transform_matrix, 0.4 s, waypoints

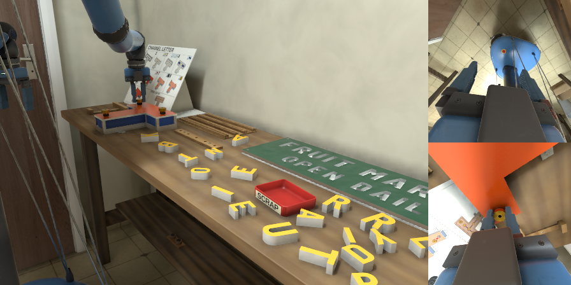R 608 22 72, 0 0 -100, -65 76 0, 25. L 230 231 106, 0 0 -100, 10 -99 1, 92. Base. Camera -564 -828 360, 87 39 -32, 41 -91 -1
right matrix: -0.763 -0.646 -0.004 0.608 -0.646 0.763 -0.003 0.022 0.005 0.000 -1.000 0.072; gripper: 0.025
left matrix: 0.995 0.101 0.001 0.230 0.101 -0.995 -0.005 0.231 0.001 0.005 -1.000 0.106; gripper: 0.092
base: 0.000 0.000 0.000

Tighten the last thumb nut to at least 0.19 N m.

right matrix: -0.763 -0.646 -0.004 0.607 -0.646 0.763 -0.003 0.023 0.005 0.000 -1.000 0.074; gripper: 0.040
left matrix: 0.995 0.101 0.002 0.230 0.101 -0.995 -0.005 0.231 0.001 0.005 -1.000 0.106
